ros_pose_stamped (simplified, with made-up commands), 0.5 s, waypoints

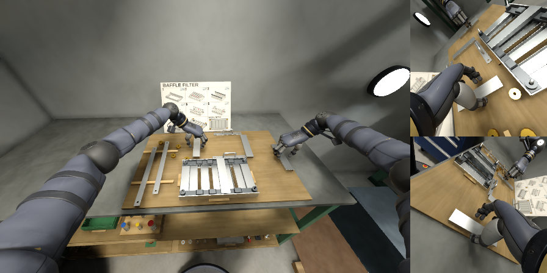R 578 -389 897, 0 0 -100, -5 100 0, 45, tips 15 17 124, 24 77 125, 6 77 125, -10 40 66, -21 39 59. L 645 44 902, 0 0 -100, 1 100 0, 45, tips 15 -17 124, 24 -76 125, 6 -76 125, -9 -41 66, -21 -39 60. Base. Camera 135 -1 1400, 76 0 -65, -1 -100 0
right_pose: {position: {x: 0.5777, y: -0.3889, z: 0.8969}, orientation: {x: -0.024, y: 1.000, z: 0.002, w: 0.002}}
right_gripper: {position: 0.0448}
right_thumb: {thumb_x: 0.0149, thumb_y: 0.0172, thumb_z: 0.1243}
right_index: {index_x: 0.0238, index_y: 0.0768, index_z: 0.1254}
right_middle: {middle_x: 0.0059, middle_y: 0.0771, middle_z: 0.1248}
right_ring: {ring_x: -0.0098, ring_y: 0.0403, ring_z: 0.0659}
right_little: {little_x: -0.0209, little_y: 0.0387, little_z: 0.0595}
left_pose: {position: {x: 0.6447, y: 0.0435, z: 0.9018}, orientation: {x: -0.003, y: -1.000, z: 0.000, w: 0.001}}
left_gripper: {position: 0.0447}
left_thumb: {thumb_x: 0.0151, thumb_y: -0.0166, thumb_z: 0.1242}
left_index: {index_x: 0.0238, index_y: -0.0764, index_z: 0.1254}
left_middle: {middle_x: 0.0061, middle_y: -0.0763, middle_z: 0.1253}
left_ring: {ring_x: -0.0095, ring_y: -0.0406, ring_z: 0.0662}
left_little: {little_x: -0.0212, little_y: -0.0393, little_z: 0.0596}
base: {forward: 0.0000, left: 0.0000, turn_left: 0.000}

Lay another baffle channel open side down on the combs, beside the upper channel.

right_pose: {position: {x: 0.5774, y: -0.3893, z: 0.8791}, orientation: {x: -0.023, y: 1.000, z: 0.002, w: 0.002}}
right_gripper: {position: 0.0444}
right_thumb: {thumb_x: 0.0149, thumb_y: 0.0170, thumb_z: 0.1243}
right_index: {index_x: 0.0238, index_y: 0.0770, index_z: 0.1255}
right_middle: {middle_x: 0.0064, middle_y: 0.0770, middle_z: 0.1249}
right_ring: {ring_x: -0.0097, ring_y: 0.0404, ring_z: 0.0662}
right_little: {little_x: -0.0215, little_y: 0.0388, little_z: 0.0596}
left_pose: {position: {x: 0.6448, y: 0.0436, z: 0.9017}, orientation: {x: -0.003, y: -1.000, z: 0.000, w: 0.001}}
left_gripper: {position: 0.0444}
left_thumb: {thumb_x: 0.0154, thumb_y: -0.0167, thumb_z: 0.1245}
left_index: {index_x: 0.0237, index_y: -0.0763, index_z: 0.1256}
left_middle: {middle_x: 0.0061, middle_y: -0.0765, middle_z: 0.1254}
left_ring: {ring_x: -0.0095, ring_y: -0.0406, ring_z: 0.0655}
left_little: {little_x: -0.0210, little_y: -0.0393, little_z: 0.0597}
